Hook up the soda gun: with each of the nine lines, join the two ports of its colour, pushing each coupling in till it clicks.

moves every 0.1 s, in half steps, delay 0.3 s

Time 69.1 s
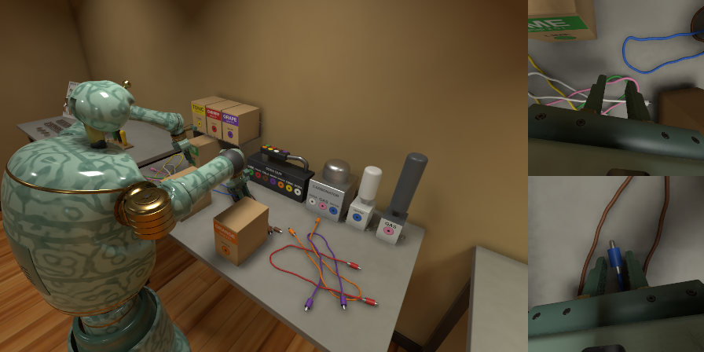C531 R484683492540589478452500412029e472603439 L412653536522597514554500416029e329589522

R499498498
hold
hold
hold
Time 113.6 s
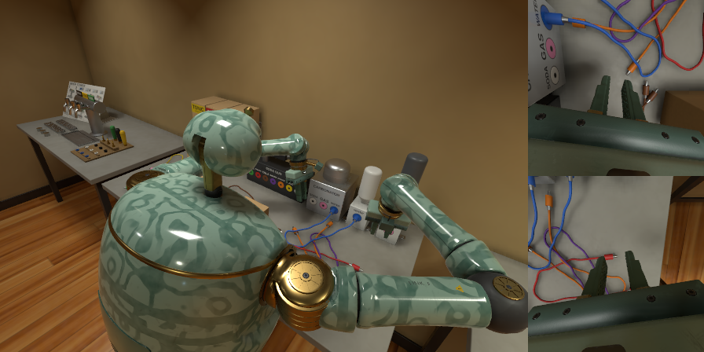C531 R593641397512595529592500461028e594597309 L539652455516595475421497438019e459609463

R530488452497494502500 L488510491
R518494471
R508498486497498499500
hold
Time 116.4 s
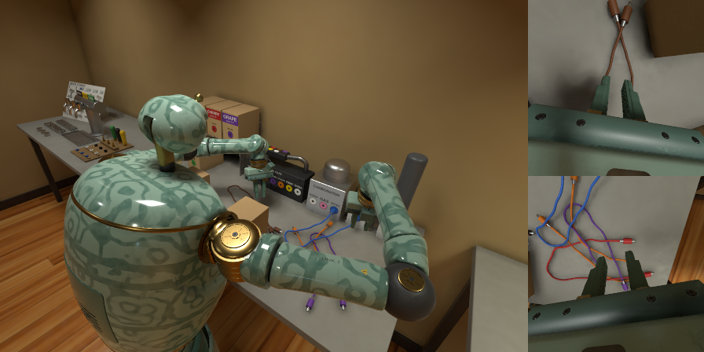C531 R575636401508597524595500470028e560598317 L500660472510594468408496462019e422614489

hold
hold
hold
hold
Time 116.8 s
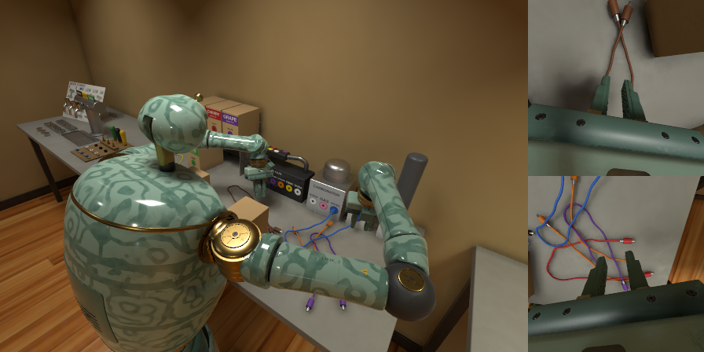C531 R575636400508597524595500470028e560598317 L499660472510594467408496461019e422604490

L503510501494500494500e494508501
L505524501488498491500
L508542498483498487500
L511556491482498485500
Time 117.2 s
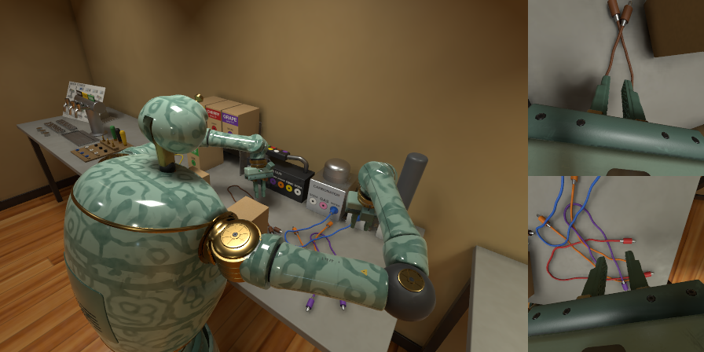C531 R575635400508597524595500470028e560599317 L500660472510594467408496462019e422603490

L513558483487498489500
L512554477
L509544476499500498500
L507534480
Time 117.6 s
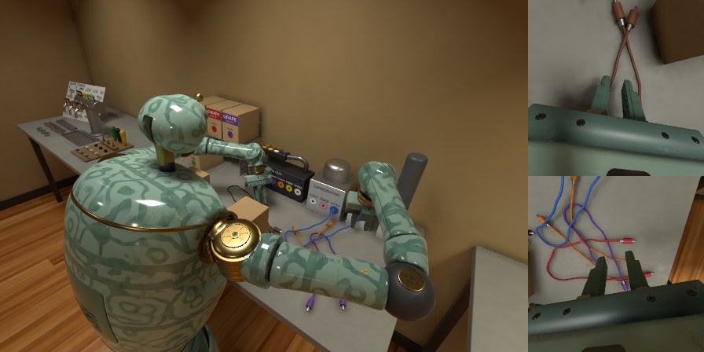C531 R575636401508597524595500470028e560598317 L502670471519588456408500461019e420612490

L505522488
L502512492
hold
hold
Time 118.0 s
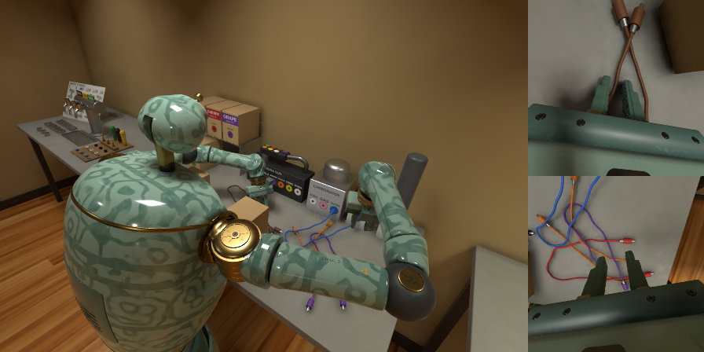C531 R575635400508597524595500470028e560598317 L504679467520587454408500461019e422619488

hold
L500500500500500500481
hold
hold
hold
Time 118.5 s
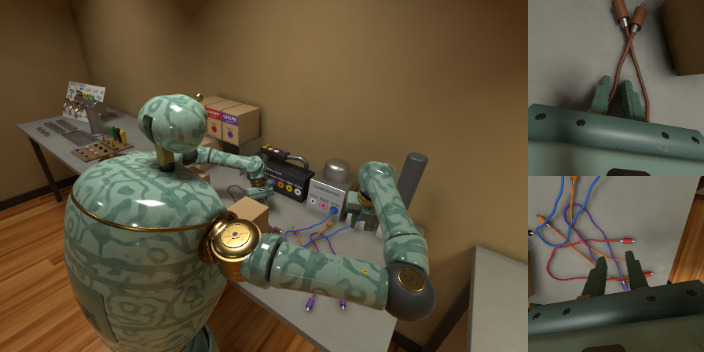C531 R575636400508597524595500470028e560598317 L504680466520587455408500460019e422620488

hold
hold
L497492502
L492484507
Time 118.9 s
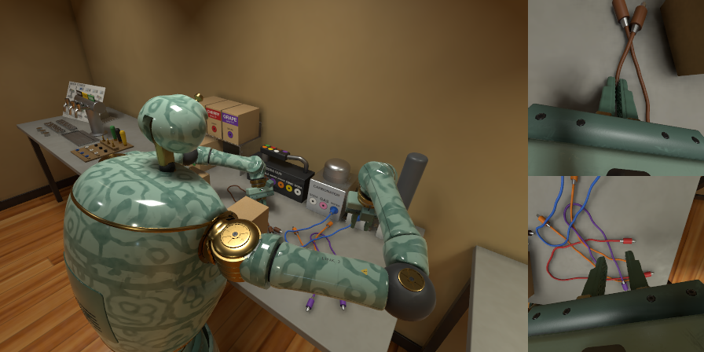C531 R575636400508597524595500470028e560598317 L504681466520587455408500460005e422621487

L486474515
L475470524498498501500
L460476535498498501500e462480518
L449484547500498500500e451482520
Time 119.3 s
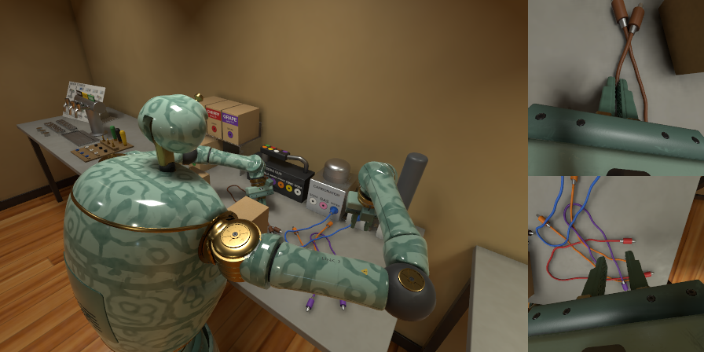C531 R575636400508597524595500470028e560598317 L504679467520587455408500460005e422620488

L441490554500496500500
L439496557
L441500558498496501500
L449500558498492501500
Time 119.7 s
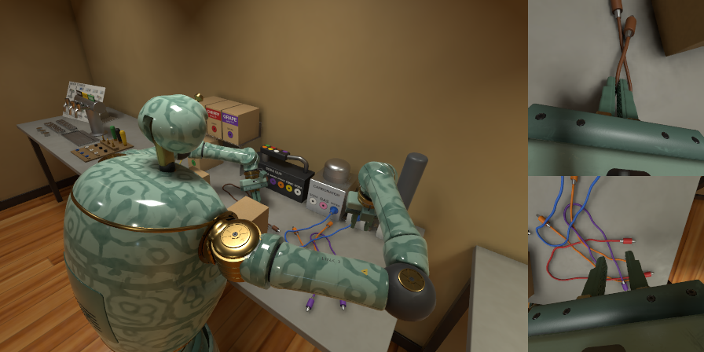C531 R575636400508597524595500470028e560598317 L496674474521587455409500459005e414616492

L469502562501486502500
L491504563501482502500
L509506562500478500500
L520512558502478499500
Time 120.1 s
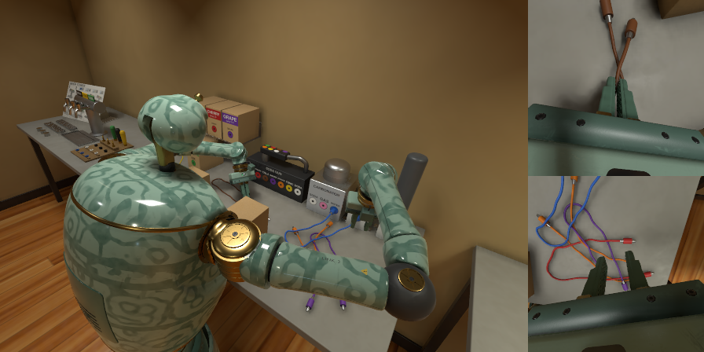C531 R575636400508597524595500470028e560598317 L484674487523586455411500455005e402616494

L520520546503482501500
L516524530503486501500
L509522515502492499500e512504497
L504516507502496499517
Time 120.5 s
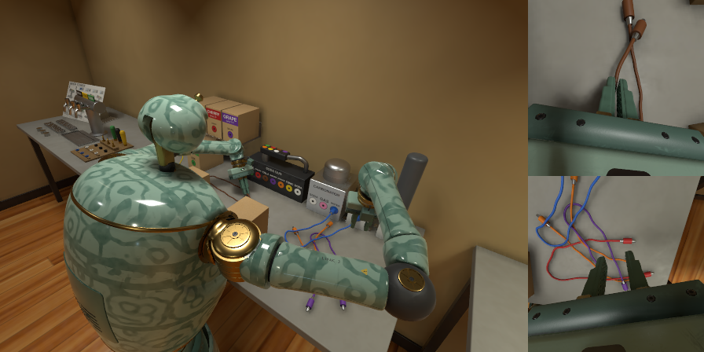C531 R575636400508597524595500470028e560598317 L485675501529586459418499442005e404617494

hold
L500502500500500500500
hold
hold
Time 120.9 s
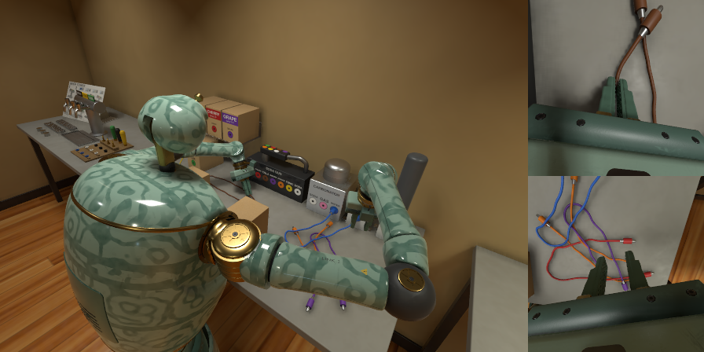C531 R575636401508597524595500470028e560598317 L487680506532587461423500437010e408619493

hold
L499498498
L498490501
L497478502
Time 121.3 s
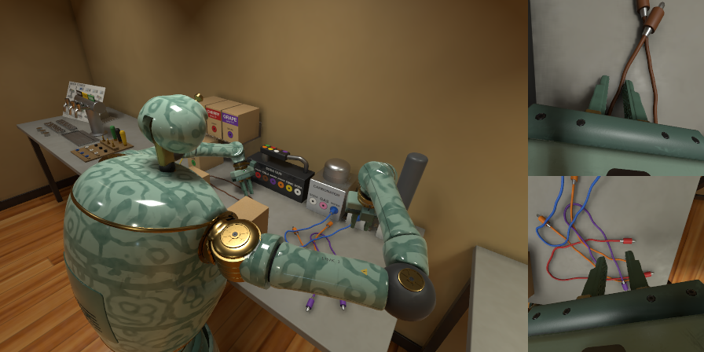C531 R575635400508597524595500470028e560598317 L487680506532587461423500437022e408619493

L497460499501502502500
L499448491504506502503
L508440474508512505500
L514438457511518507505
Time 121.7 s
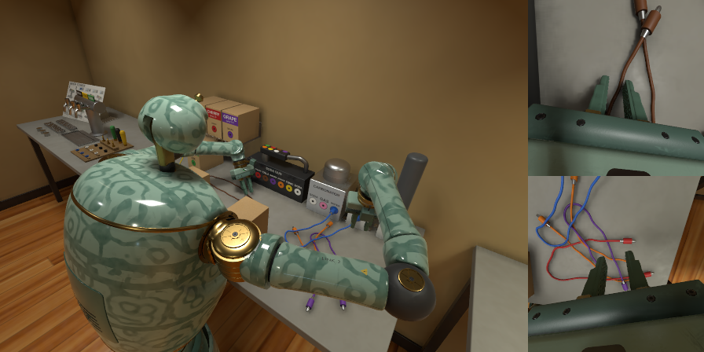C531 R575636400508597524595500470028e560598317 L487677506531587461423500437022e407618493

L519442449513520511500
L519448449513520511500
L514460461510516506500
L510474473506510503500
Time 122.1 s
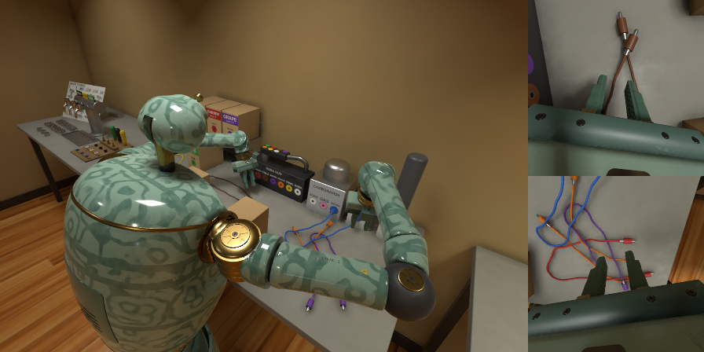C531 R575636400508597524595500470028e560598317 L489665499524591465416501445028e408610494

L505488488
hold
hold
hold
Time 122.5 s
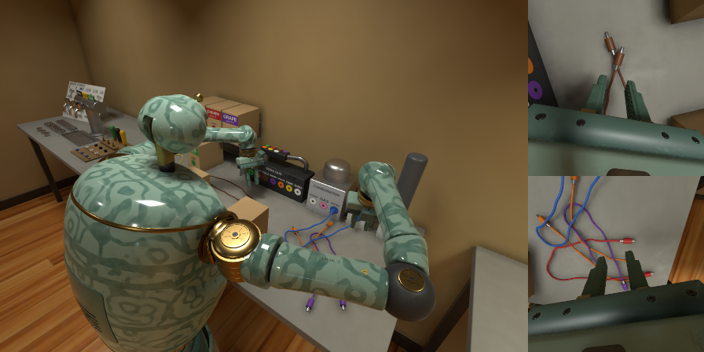C531 R575636400508597524595500470028e560598317 L492657492516594470411500453028e412604493

L499508498491506496500
L501522495483510491500
L505540488475512489500e507540496
L506552483472514489500e514548492
L508556474481510491500e513548490
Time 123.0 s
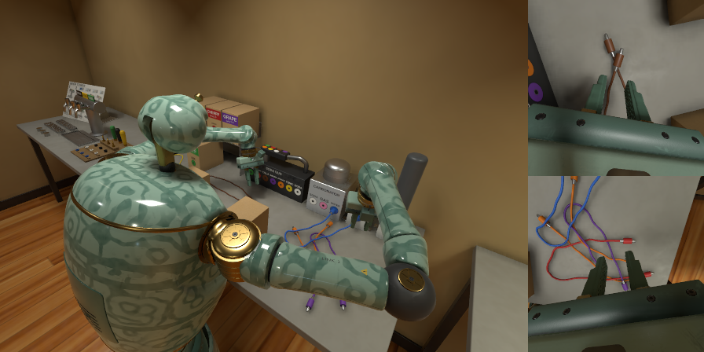C531 R575635400508597524595500470028e560598317 L492658492517593467411500455028e413605493

L510554471492504495500e509538492
L510544473
L507536477500500500500
L505522485
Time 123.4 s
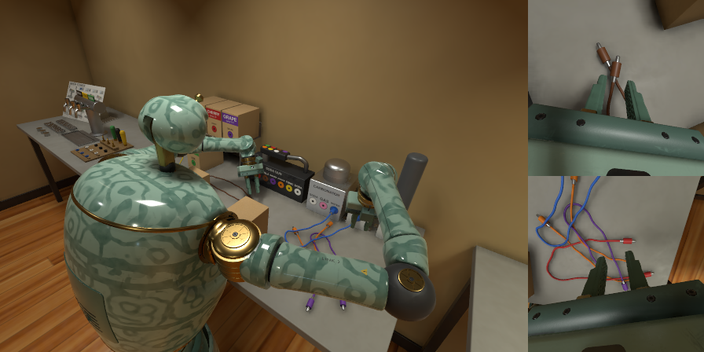C531 R575636401508597524595500470028e560598317 L493669488519584450407499463028e415614492

L501512490
hold
hold
hold
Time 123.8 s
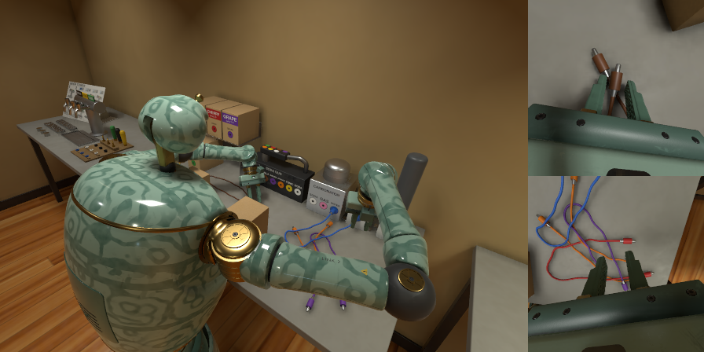C531 R575636401508597524595500470028e560598317 L495677484519584449407500464028e416619490

L500498500500500500472
hold
hold
hold
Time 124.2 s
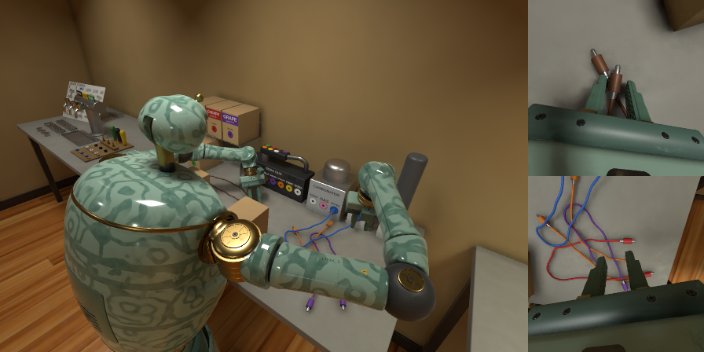C531 R575636400508597524595500470028e560598317 L495677483519584449407500464027e416620490

hold
hold
L498492501
L498480501
L495462508503500501500
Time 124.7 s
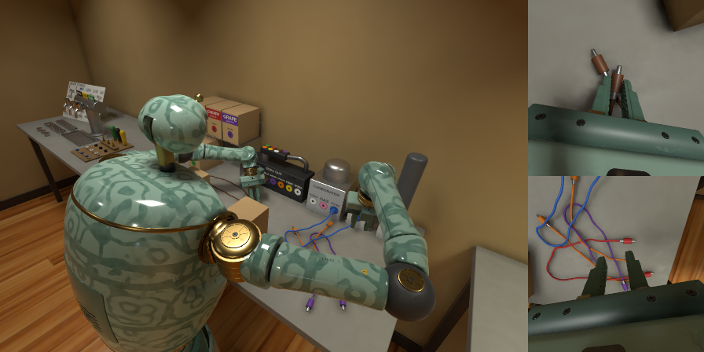C531 R575636400508597524595500470028e560598317 L495677483519584449407500464016e417620490

L493448516505500501500
L492438521512496505500
L490432527516490507500
L491442528516478507500e480446509
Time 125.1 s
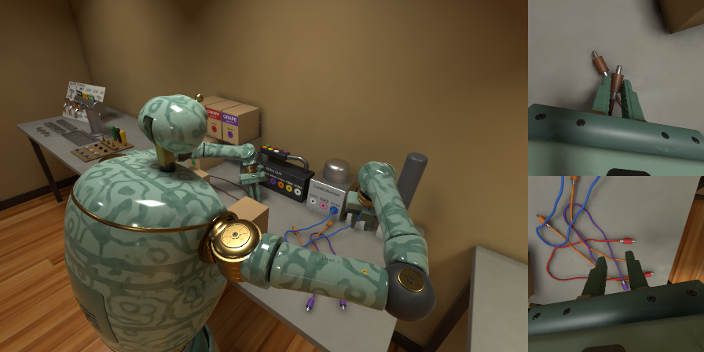C531 R575636400508597524595500470028e560598317 L495673484519584450407500464016e416617491

L493458527514464508500
L495476524512450509500
L497490518511440510500
L499496514508436509500
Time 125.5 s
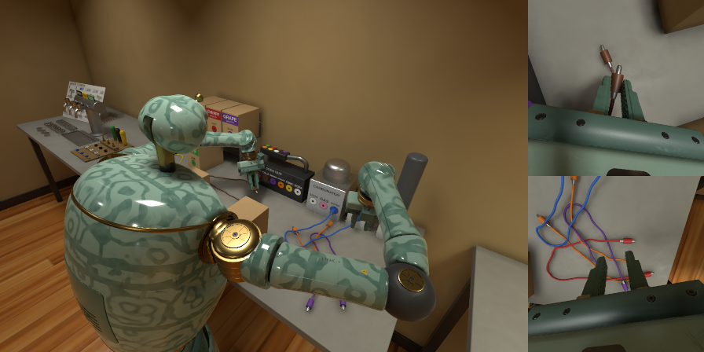C531 R575636400508597524595500470028e560598317 L493660489520590460410500456016e413607493

L499498514507434508500
L498500515505434509500e490466499
L496500514504434507500e496466498
L498498513502434503500e498468497
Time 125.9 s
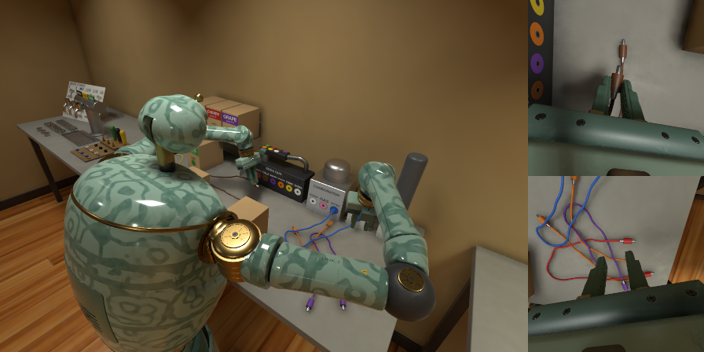C531 R575636400508597524595500470028e560598317 L493657494527594478437499422016e407600494

L498498513499434498500
L498496513500434493500
L498496515502434487500
L498496515504434484500
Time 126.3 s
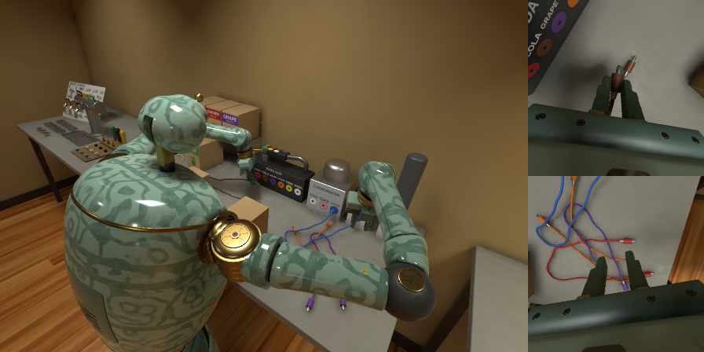C531 R575636400508597524595500470028e560598317 L493657497529595495483500401016e406593494

L498498515507434484500
L498498515508436486500
L500500516508438486500
L502508520507448489500e531480489
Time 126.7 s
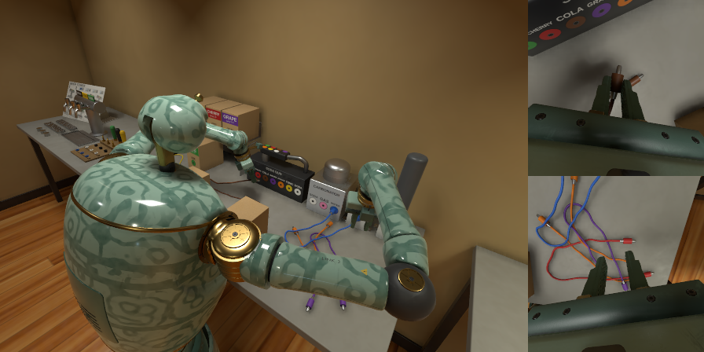C531 R575636401508597524595500470028e560598317 L492657500536592512533500406016e403588494

L507516524508460493500e536492490
L512528528505474497500
L517536529503486498500
L519536528
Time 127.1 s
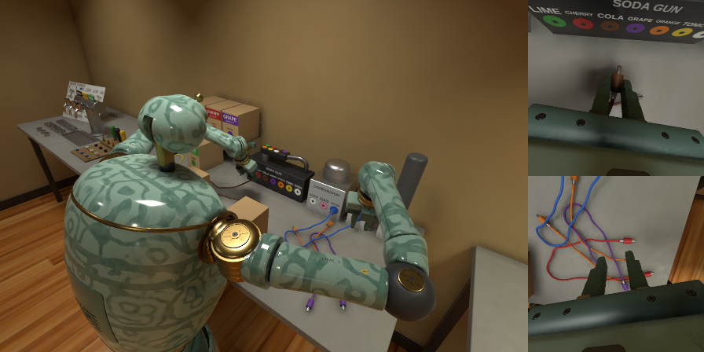C531 R575636400508597524595500470028e560598317 L493657504535588534570499429016e407583492

L518532522
L514524515
L508514509
hold
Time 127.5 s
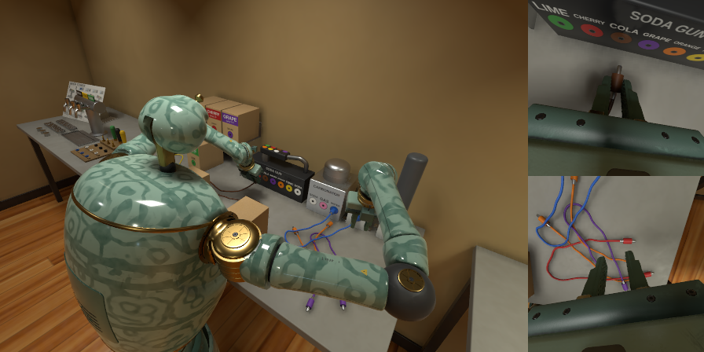C531 R575636401508597524595500470028e560599317 L496665511531586540579500439016e414588491

hold
hold
L504498511
L510496524500498500500
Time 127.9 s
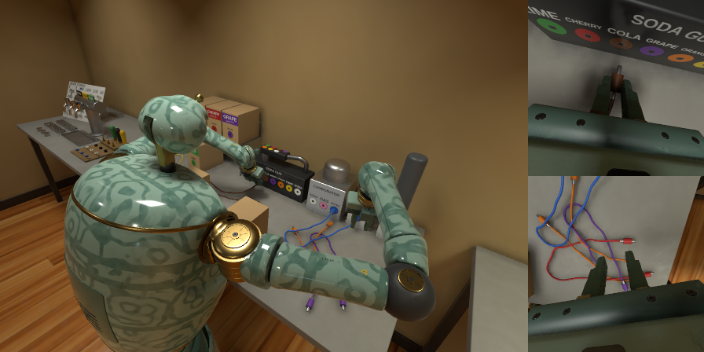C531 R575635400508597524595500470028e560599317 L498669513532586540579500439016e416591491

L512496523
L510498517
L508500514
L507498512
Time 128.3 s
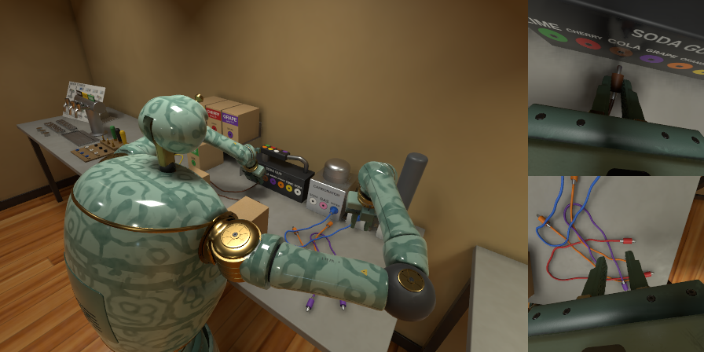C531 R575636400508597524595500470028e560599317 L500668517531586540579500439016e417592491

L509498511
L509498511
hold
hold
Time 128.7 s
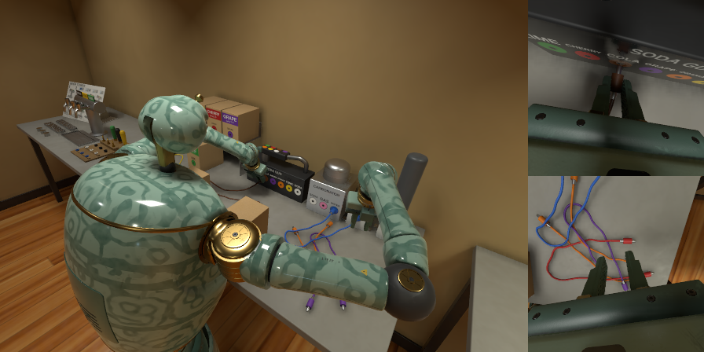C531 R575636401508597524595500470028e560599317 L502668520531586540579500439016e418594491

hold
L507498508
L511498514
L513498518
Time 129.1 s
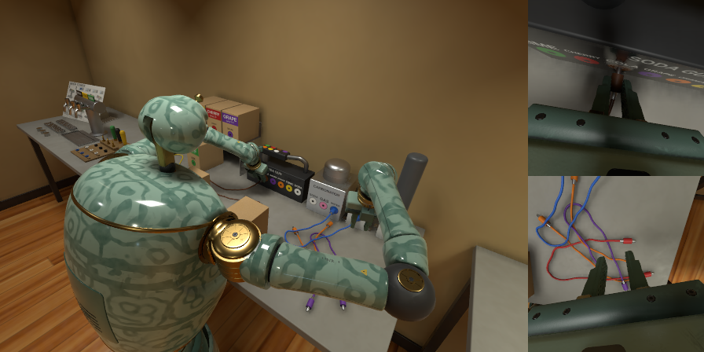C531 R575635400508597524595500470028e560599317 L503668521531586540580500439016e419595490

L514498520
L514498520
hold
hold
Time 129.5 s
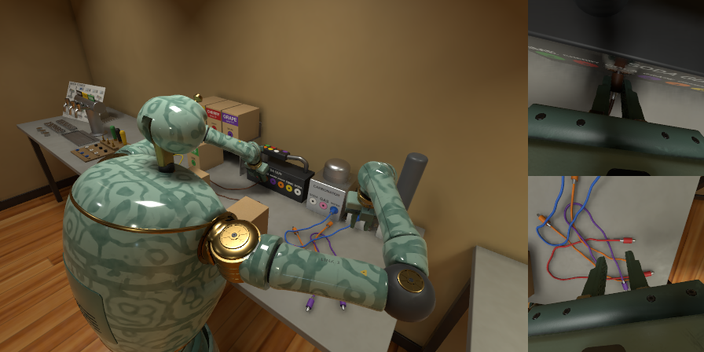C531 R575635400508597524595499470028e560599317 L504668522530587539579500439016e421596490

hold
hold
hold
L503498505
L498498497
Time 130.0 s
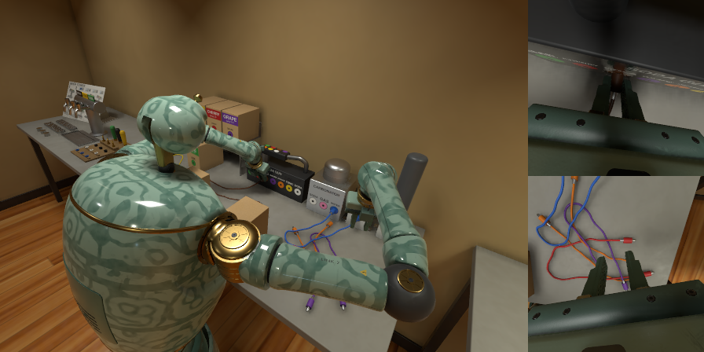C531 R575635400508597524595499470028e560599317 L504668522530587539579500439016e421596490

L497498495
hold
hold
hold
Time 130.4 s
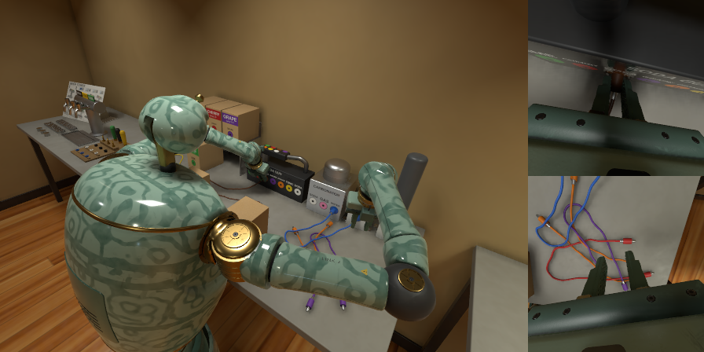C531 R575636401508597524595500470028e560599317 L504668523531586541580500439016e421596490

L499498498
hold
hold
hold
L499498498
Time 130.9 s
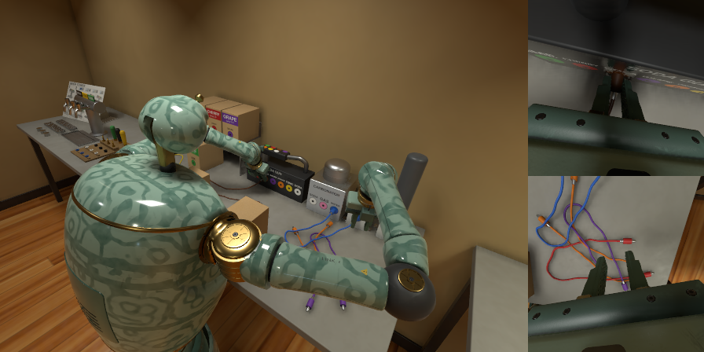C531 R575635400508597524595500470028e560599317 L504668523531586541579500439016e420596490

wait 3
L499498498500500500512
hold
L496498498
L496498498
hold
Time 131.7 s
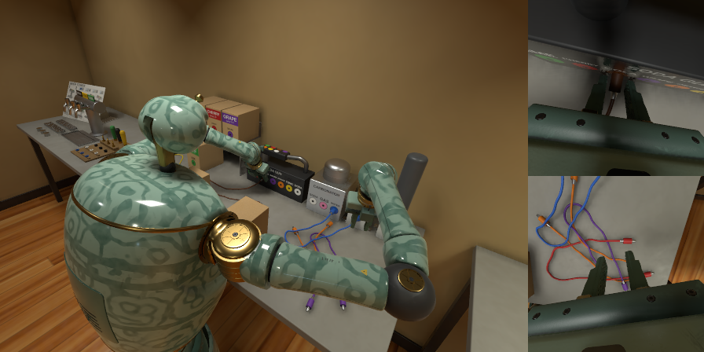C531 R575636400508597524595500470028e560599317 L504668522531586541579500439028e420596490

L498494497
L494490494
L491480489
L485470483498500501500
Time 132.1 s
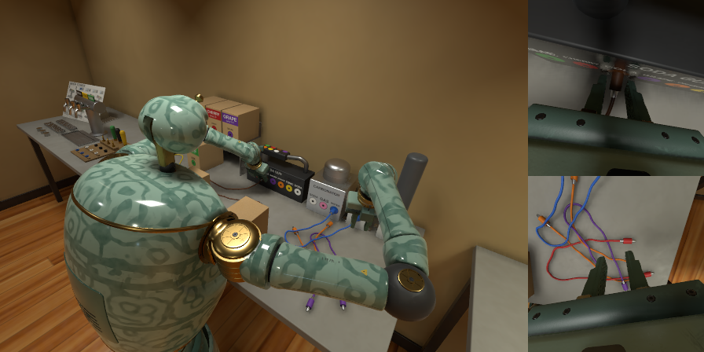C531 R575636400508597524595500470028e560599317 L504668522531586541579500439028e420596490

L477460469495500503500
L468450458493500504500
L465450453492506507500
L465458449491514508500
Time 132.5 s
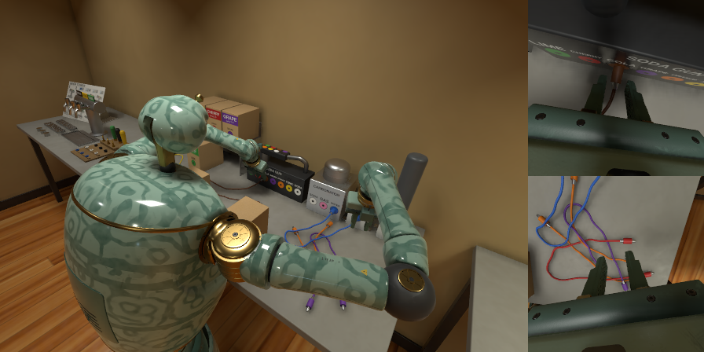C531 R575636401508597524595500470028e560599317 L501663519531586540579500439028e418592491

L470470450491526508500
L476484456492540507500
L484496461494552506500
L489506465496562505500e467520510
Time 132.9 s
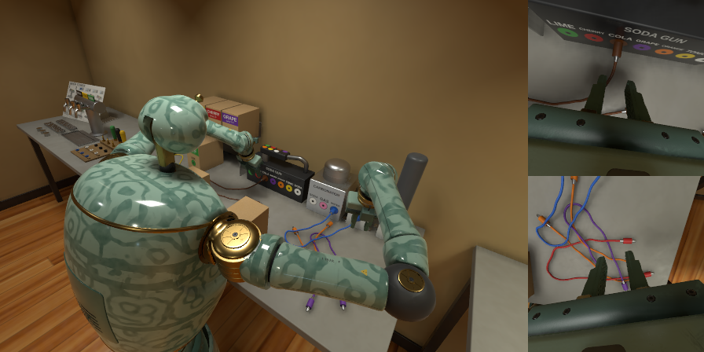C531 R575636400508597524595500470028e560599317 L494654509530590533575500433028e410584491

L493510469496566505500
L493510469498566504500
L492510470499566505500
L490510471499566505500
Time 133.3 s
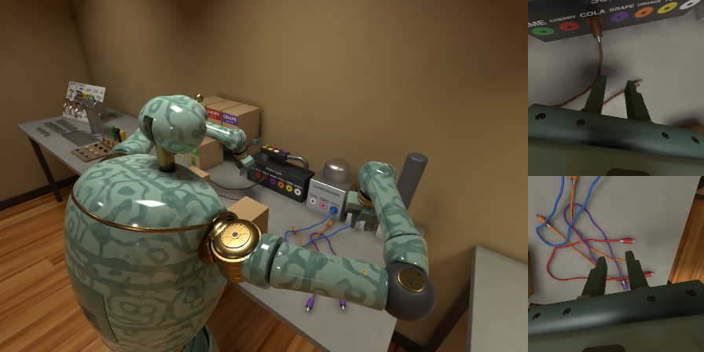C531 R575635400508597524595500470028e560599317 L491653500536592516541500409028e402586493

L490510471499560503500
L491508477501550502500
L494506482501538502500
L495504487499526503500
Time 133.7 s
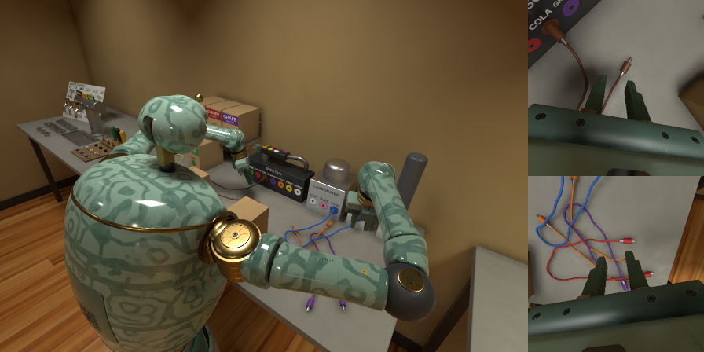C531 R575636400508597524595500470028e560599317 L489656494536593497493499400028e399592495

L496502493499516503500
hold
hold
L502508499499498494500
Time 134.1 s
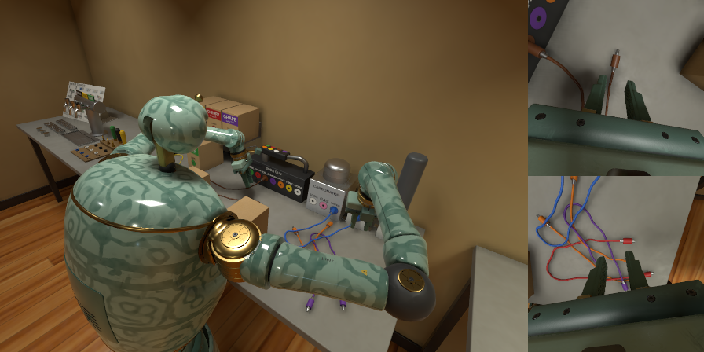C531 R575636400508597524595500470028e560599317 L488657491532594488467499405028e398596496

L503520498497498488500
L504538500495498480500
L511552498492498475500e472550503
L516560495493500476500e484550500
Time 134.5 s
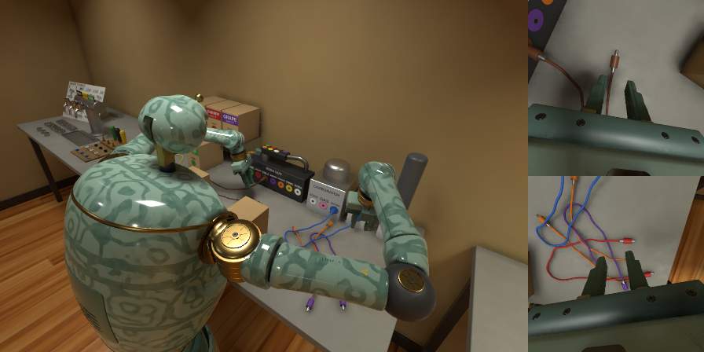C531 R575636400508597524595500470028e560598317 L488658491535593487467500406028e398597496

L519558493494500482500
L523552491
L524544490
L521532492
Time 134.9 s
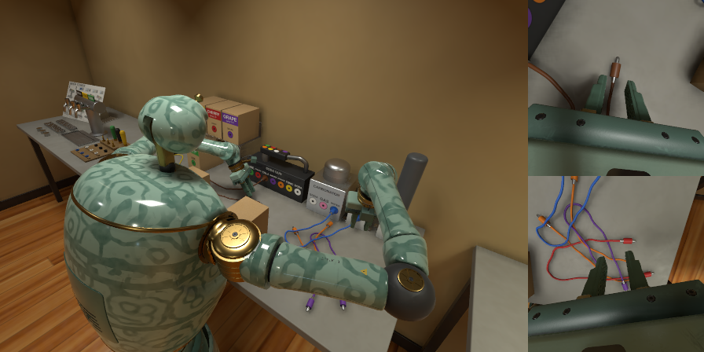C531 R575635401508597524595500470028e560599317 L491670490549585483467500406028e394607496

L516526495
L511518496
L505510497
hold
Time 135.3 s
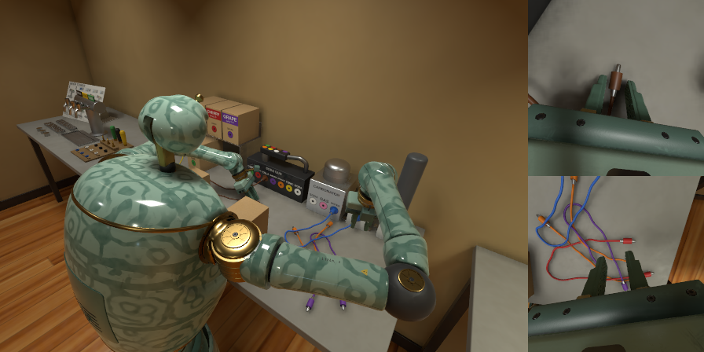C531 R575636400508597524595500470028e560598317 L496679489551584482467500406028e398614495

hold
hold
hold
L501502497499500498472
hold
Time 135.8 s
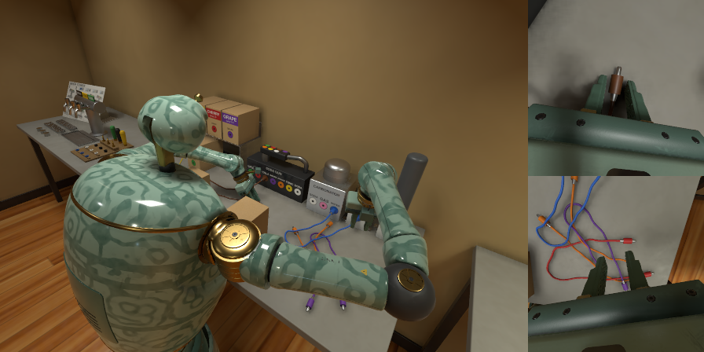C531 R575635400508597524595500470028e560598317 L497681488551584483468500405028e400615495

L501504497500500500500
hold
hold
hold
L501494497
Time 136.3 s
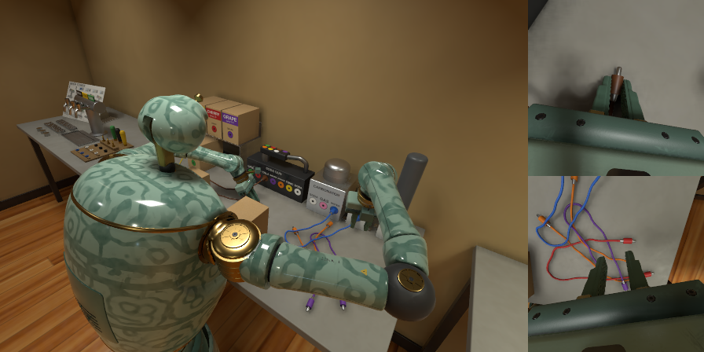C531 R575635400508597524595500470028e560598317 L497681489552584483468500405016e399616495

L499484498
L492462502500500504500
L483446503502500508500
L477432504503496512500
L473422502504488514500e490432503
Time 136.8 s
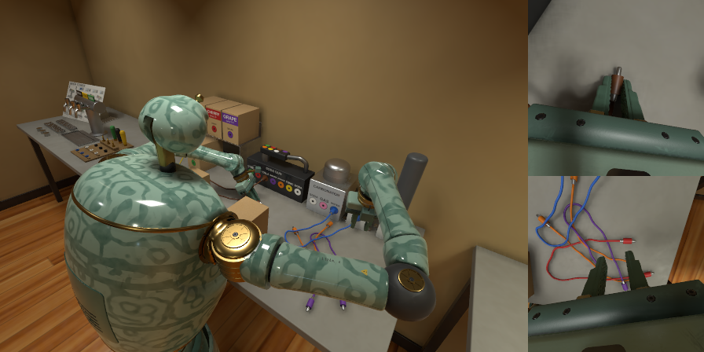C531 R575636400508597524595500470028e560599317 L497678488551584483468500405016e399615495

L475422489505476516500
L480430475502462515500
L487438462500448512500
L492444451501438509500
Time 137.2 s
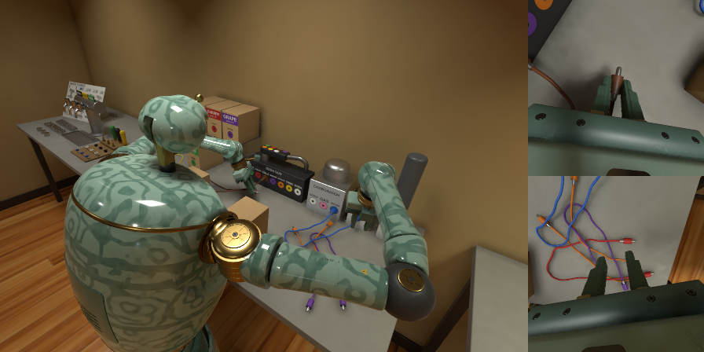C531 R575636401508597524595500470028e560599317 L492663489545589488474500403016e397604496

L496448446500434507500
L497450444499432505500
L494450443499430505500e552406455
L493450446498432504500e553408445
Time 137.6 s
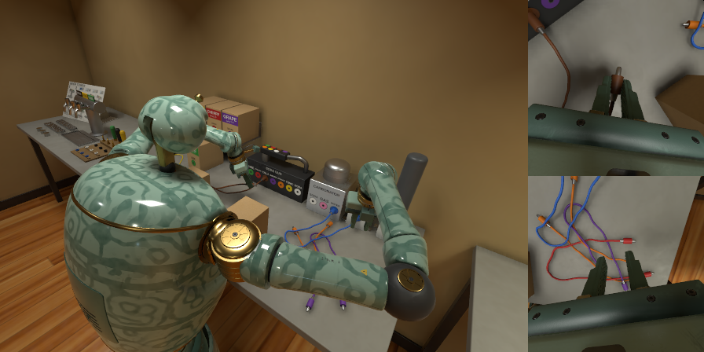C531 R575635400508597524595500470028e560599317 L489650480539592506515500401016e399587494

L494454450498438504500e546420445
L495462456498448504500e538434447
L496474470497462502500e527454459
L498484480497478502500
